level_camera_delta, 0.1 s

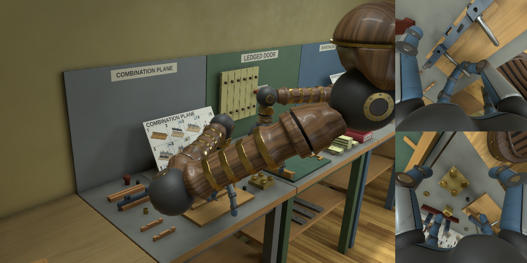R 275 613 1350, 0 100 0, -73 0 -68, 169, tips 0 -95 179, 93 0 179, 0 94 179, -93 0 179. L 54 651 1139, -11 99 11, 72 0 69, 3, tips 0 11 178, 115 0 177, 0 -12 179, -115 0 177. Base. Camera 728, 0 33 94, 100 -1 0

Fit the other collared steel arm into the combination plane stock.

R500500500500500500486t500506500i488500500m500489500r512500500 L498500502500500500497t500481487i501500500m500529479r499500500 B500500500
